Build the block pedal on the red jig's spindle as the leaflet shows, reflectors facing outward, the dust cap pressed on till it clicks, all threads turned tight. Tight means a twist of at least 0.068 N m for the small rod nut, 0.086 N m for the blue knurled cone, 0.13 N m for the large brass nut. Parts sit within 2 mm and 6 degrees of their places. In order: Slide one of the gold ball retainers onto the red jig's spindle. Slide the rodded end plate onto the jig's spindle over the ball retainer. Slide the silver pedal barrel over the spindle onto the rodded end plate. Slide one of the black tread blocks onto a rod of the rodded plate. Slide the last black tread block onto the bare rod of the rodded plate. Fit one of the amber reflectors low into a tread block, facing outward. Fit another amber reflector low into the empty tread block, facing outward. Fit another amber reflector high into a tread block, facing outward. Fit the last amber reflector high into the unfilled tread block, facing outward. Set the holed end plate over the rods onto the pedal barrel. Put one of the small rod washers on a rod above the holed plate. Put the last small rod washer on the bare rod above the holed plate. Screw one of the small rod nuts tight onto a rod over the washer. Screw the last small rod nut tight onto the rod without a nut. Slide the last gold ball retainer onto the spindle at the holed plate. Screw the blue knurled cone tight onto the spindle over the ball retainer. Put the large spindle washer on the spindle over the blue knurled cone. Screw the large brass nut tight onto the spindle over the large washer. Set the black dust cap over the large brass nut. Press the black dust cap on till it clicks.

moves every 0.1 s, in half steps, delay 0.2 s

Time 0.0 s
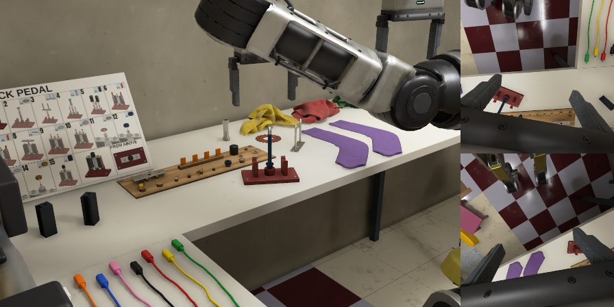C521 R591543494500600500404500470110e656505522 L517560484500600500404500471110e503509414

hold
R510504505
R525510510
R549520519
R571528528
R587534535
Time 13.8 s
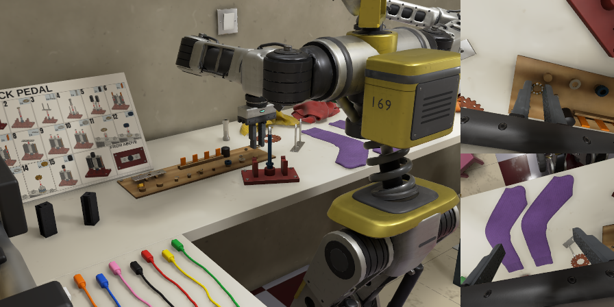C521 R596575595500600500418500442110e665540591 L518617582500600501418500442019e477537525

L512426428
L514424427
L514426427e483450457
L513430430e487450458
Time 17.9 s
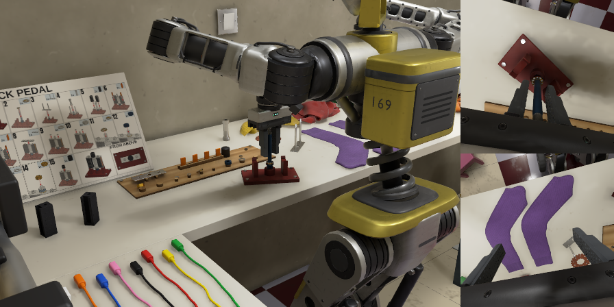C521 R596575595500600500418500443110e666540591 L524611547500600500418500442027e467531512

L500406500
L501392504e504442475
L505390509e512442481
L514408527498504501500e520456502
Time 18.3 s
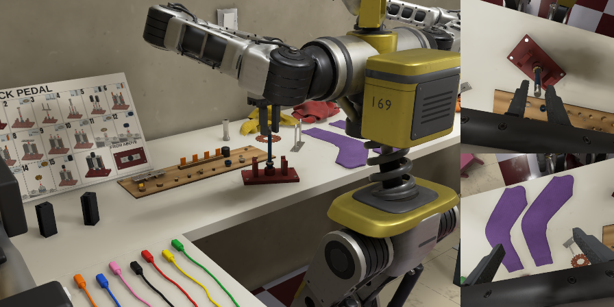C521 R596575595500600500418500443110e666540591 L524592547500600500418500442027e467521507

L521432548498508501495
L532470571500510500500
L540508588500512500500
L544534595500512500500
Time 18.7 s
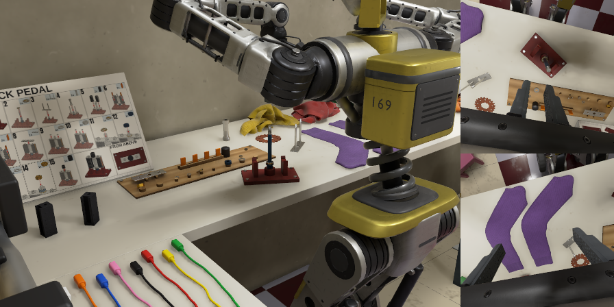C521 R596575595500600500418500443110e665540591 L529577557500600500415500447022e473514512

L544548595500512500500
L544554595502514499500e567536569
L542554595502514499500
L542556593503514501500
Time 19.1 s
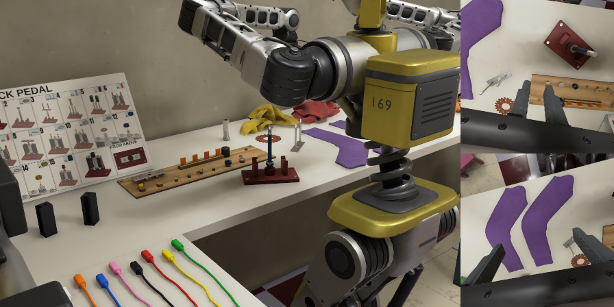C521 R596575595500600500418500443110e665540591 L539585578500600499411500455022e487521529

L540556588503512501500
L532552571502510499500
L523548553502508499500
L513542531
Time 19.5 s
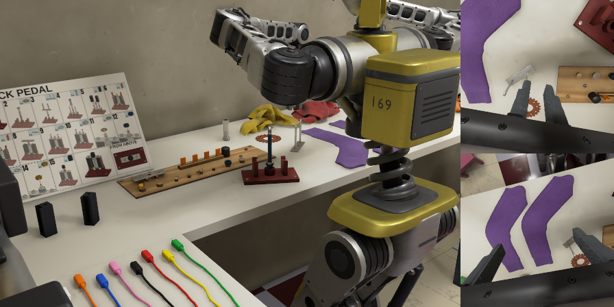C521 R596575595500600500418500443110e665540591 L547597596500600499407500463022e504532540

L504534511
L499520503
hold
hold
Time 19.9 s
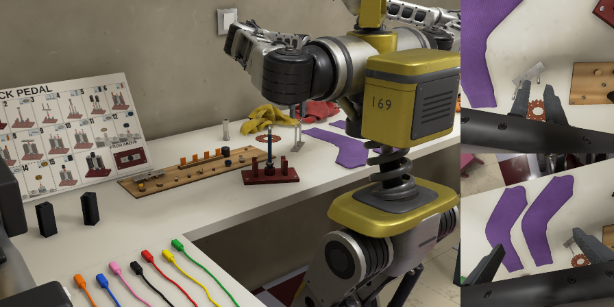C521 R596575595500600500418500442110e665540591 L549604600500600499406500465022e508538542

hold
L498516501
L494534500e501512502
L496546499
L498548501
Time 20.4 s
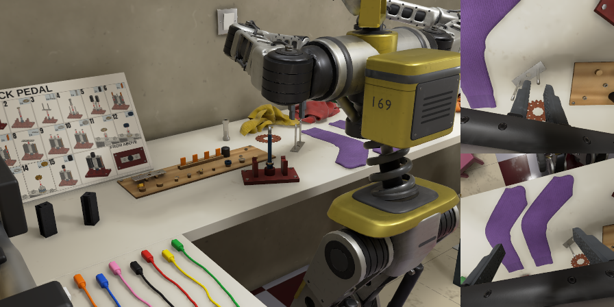C521 R596575595500600500418500443110e666540591 L549606600500600500406500465022e508539542

L500540500
L500528500
L500514500
hold
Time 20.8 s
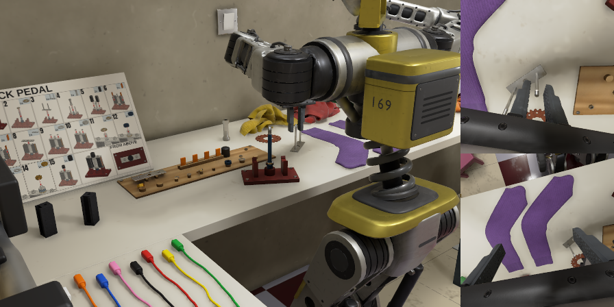C521 R596575595500600500418500443110e665540591 L548615600500600500406500465022e509544542

hold
L500500500500500500478
hold
hold
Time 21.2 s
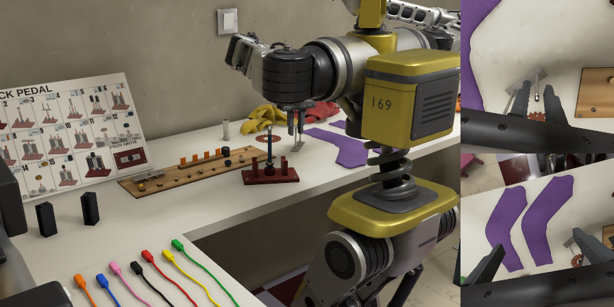C521 R596575595500600500418500443110e665540591 L548617600500600500406500465014e509544542

hold
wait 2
L494490489500508500500
L485478476500516500500
L474460458500524500500
